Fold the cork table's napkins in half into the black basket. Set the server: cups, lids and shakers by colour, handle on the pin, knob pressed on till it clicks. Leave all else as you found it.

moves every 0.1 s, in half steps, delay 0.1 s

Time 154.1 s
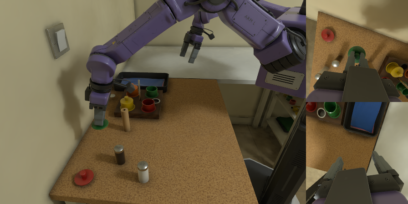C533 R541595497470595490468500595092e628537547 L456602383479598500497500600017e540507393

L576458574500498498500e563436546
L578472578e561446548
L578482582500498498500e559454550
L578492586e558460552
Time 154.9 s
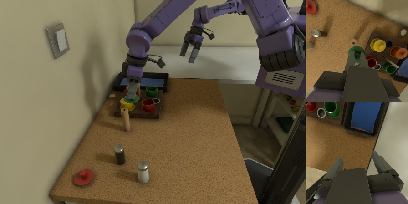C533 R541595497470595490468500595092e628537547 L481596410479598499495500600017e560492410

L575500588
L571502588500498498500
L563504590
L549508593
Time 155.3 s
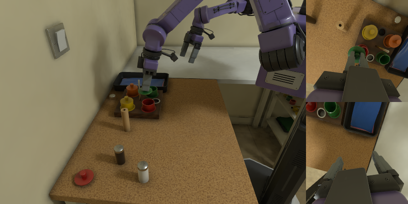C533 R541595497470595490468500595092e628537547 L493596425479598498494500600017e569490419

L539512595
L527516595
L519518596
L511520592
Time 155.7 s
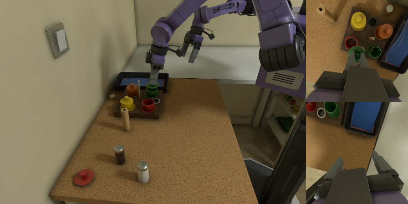C533 R541595497470595490468500595092e628537547 L498598439479598498494501600017e573491426

L502522584e491524534
L494524574e481526527
L488528564e475526525
L487532550e473526519
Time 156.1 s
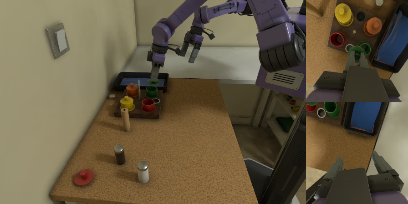C533 R541595497470595490468500595092e628537547 L497603455479598498494500600017e571497434

L487534538e470524511
L493532524e474520507
L496530514e480516507
L498524504e488510506
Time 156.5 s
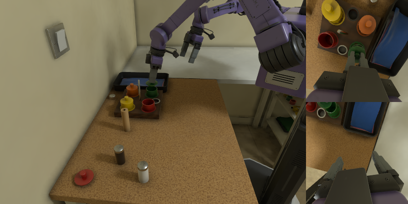C533 R541595497470595490468500595092e628537547 L496608460480598498494500600017e566501436

L500518500e492508504
Le496504502
hold
L500500500
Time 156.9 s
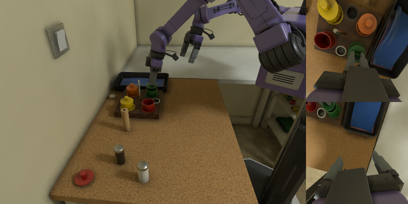C533 R541595497470595490468500595092e628537547 L496611460479598499494500600017e565502436

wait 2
L500502500
L498504500
L498506502
L496510502
L498512500
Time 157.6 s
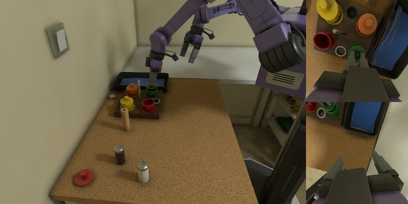C533 R541595497470595490468500595092e628537547 L495612460479598499494500600017e565502437

L498514500
L500514500
L500516500
L500514500
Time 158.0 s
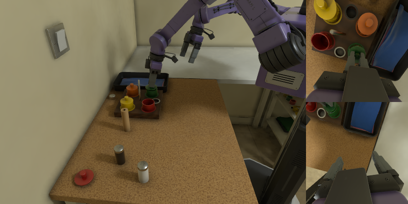C533 R541595497470595490468500595092e628537547 L495614460479598499494500600017e564503437

L500512500500498500500
hold
hold
L500504500500500500500
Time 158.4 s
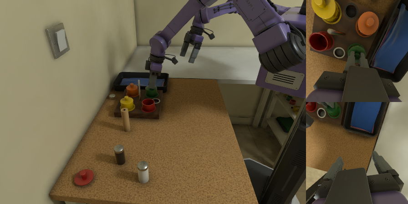C533 R541595497470595490468500595092e628537547 L495615460479598499493500600017e563504438

hold
hold
L500502500500500500519
L500500500
L500498500
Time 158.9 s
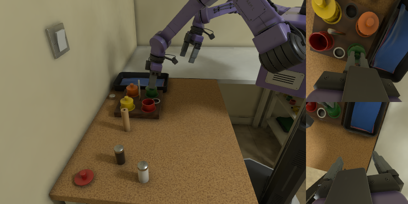C533 R541595497470595490468500595092e628537547 L495615460479598499493500600036e563504438

L500494500
L502488500
L502482498
L502470500
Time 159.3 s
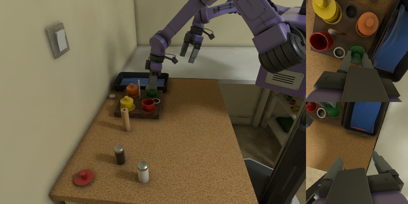C533 R541595497470595490468500595092e628537547 L495614460479598499493500600036e564503437

L500458498
L500448490
L499444478
L499448458500498500500
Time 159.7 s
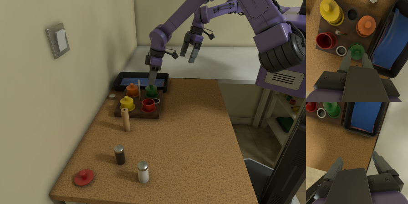C533 R541595497470595490468500595092e628537547 L495607459479598499493500600036e566501436

L500454440
L498464422500496500500
L497470410500496500500
L489476400500494500500
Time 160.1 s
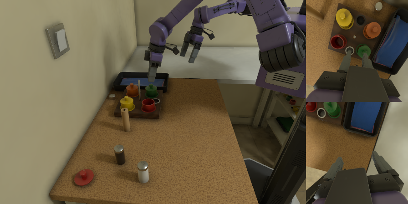C533 R541595497470595490468500595092e628537547 L495599447479598499492500600036e569494427

L483482396
L469488393498494500500
L459494391498494500500
L449498389498494500500
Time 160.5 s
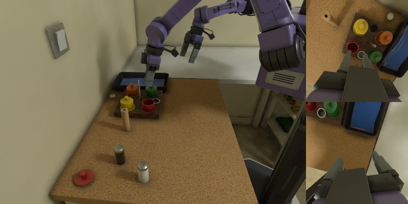C533 R541595497470595490468500595092e628537547 L491597430479598498489500599036e567491418

L443500388500494502500
L441502388500494502500
L441502388500492502500
L441502388498492502500
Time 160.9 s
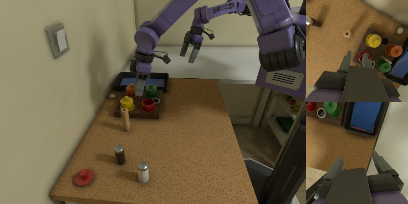C533 R541595497470595490468500595092e628537547 L481597411478598497485499599036e559492408

L441502388498492502500
L441502386498494504500
L441502386498494504500
L441504388498494504500
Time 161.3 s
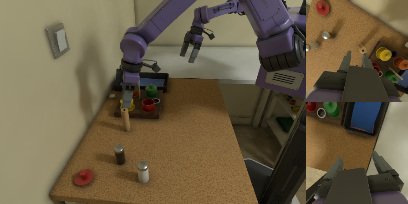C533 R541595497470595490468500595092e628537547 L473597394478597496482500598036e554494401

L443506392498494502500
L443512398500494502500
L445518402500494502500
L447526407
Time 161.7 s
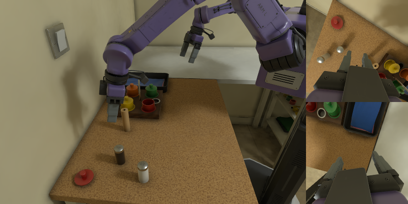C533 R541595497470595490468500595092e628537547 L462599374477597495478499598036e545501389

L449530411498496502500
L450534415498496502500
L448536419498496502500
L448536421500496504500
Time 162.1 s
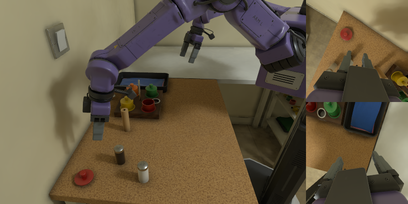C533 R541595497470595490468500595092e628537547 L453605359476597494476500597036e538511381

L450536423500496504500
L458540431
L466542443498496502500
L477548461
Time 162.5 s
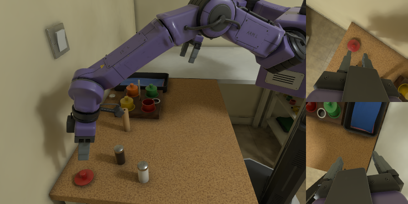C533 R541595497470595490468500595092e628537547 L447610348476597494474500597036e534521375

L483550476
L492550490
L496544498
L500534500
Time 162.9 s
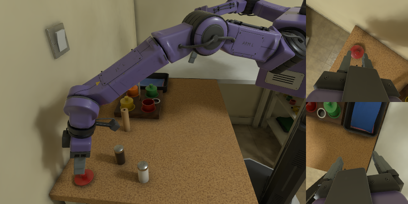C533 R541595497470595490468500595092e628537547 L444620344475597493473500596036e530532372

L500522500
L500512500
hold
hold
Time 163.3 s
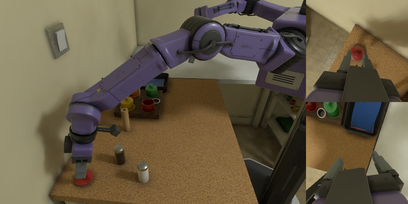C533 R541595497470595490468500595092e628537547 L444623344475597493473500596036e530533372

hold
L500504502
L500508502
L500514502
L500520502
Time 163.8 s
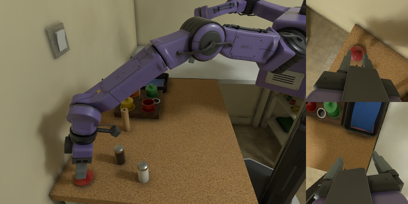C533 R541595497470595490468500595092e628537547 L444624344475597493473500596036e529534372

L500524502
L500524504
L500520502
L498514502
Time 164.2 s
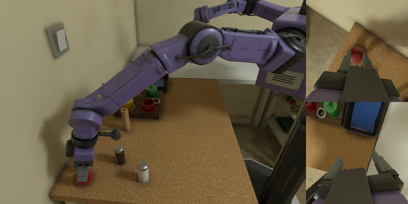C533 R541595497470595490468500595092e628537547 L444627344475597493473500596036e529536373

hold
hold
hold
L502500500500500500497
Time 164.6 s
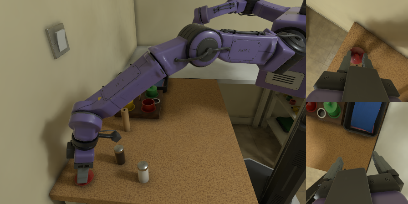C533 R541595497470595490468500595092e628537547 L444629345475597493473500596036e529538373

hold
L500500500500500500497
hold
L500498502500500500497
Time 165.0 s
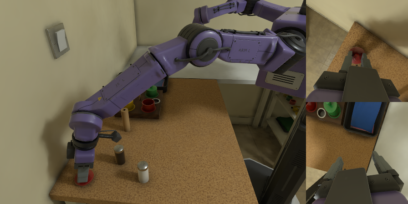C533 R541595497470595490468500595092e628537547 L444629344475597493473500596030e529538373

hold
L502498500500500500497
hold
L500500500500500500497
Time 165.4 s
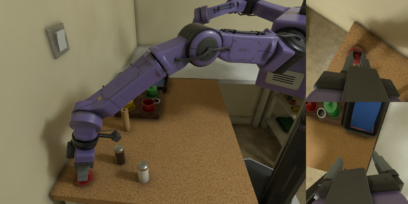C533 R541595497470595490468500595092e628537547 L444629345475597493473500596024e529538373

hold
L500500500500500500497
hold
L500500500500500500497
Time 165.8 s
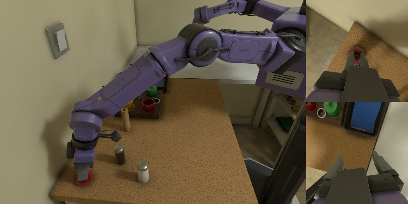C533 R541595497470595490468500595092e628537547 L444629345475597493473500596017e529538373

hold
L500500500500500500497
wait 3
L500492500
L500482500
L500466500
L502450502
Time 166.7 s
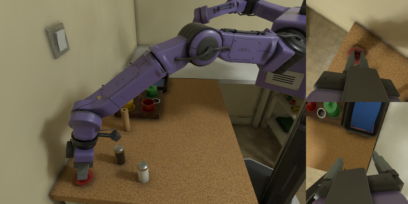C533 R541595497470595490468500595092e628537547 L444627344475597493473500596017e529536373

L502436504
L506426506
L513426518
L523430533
